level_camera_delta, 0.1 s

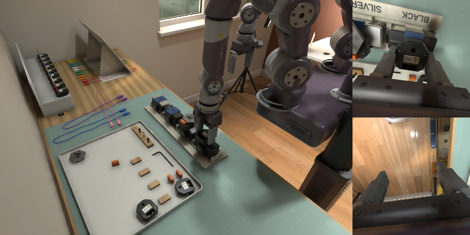R 280 437 916, 0 100 0, -82 0 -57, 94. L 106 552 596, 0 100 0, 57 0 -82, 56. Base. Camera 657, 0 62 79, 100 0 0

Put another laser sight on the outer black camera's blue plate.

R500500500 L499504500500500500490 B500500500
